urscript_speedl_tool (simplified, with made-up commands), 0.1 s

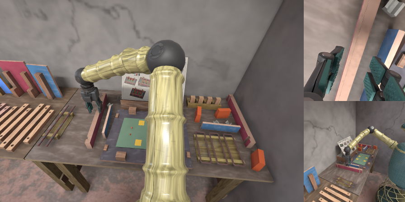R -331 625 619, 1 100 0, 100 -1 3, 46. Base. Camera 1492, 2 67 75, 100 -3 0

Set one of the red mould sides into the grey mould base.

speedl(in_tool([0.006, -0.007, 0.144, 0.00, 0.00, 0.00]), a=5)
rq_move(149)
set_base([0.000, 0.000, 0.00])
